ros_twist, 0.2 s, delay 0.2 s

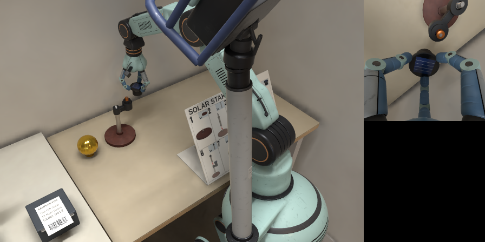R 558 -25 207, 0 0 -100, 100 1 0, 49, tips 0 -33 146, 28 16 146, -28 17 146. Base. Camera -309 697 1020, 49 -56 -67, -75 -66 2

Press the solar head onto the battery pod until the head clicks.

twist: {linear: {x: -0.001, y: 0.082, z: -0.018}, angular: {x: 0.02, y: 0.03, z: -0.51}}
gripper: {position: 0.034}
thumb: {thumb_x: 0.000, thumb_y: 0.000, thumb_z: 0.000}
index: {index_x: 0.000, index_y: 0.000, index_z: 0.000}
middle: {middle_x: 0.000, middle_y: 0.000, middle_z: 0.000}
cmd_vel: {linear: {x: 0.000, y: 0.000}, angular: {z: 0.00}}
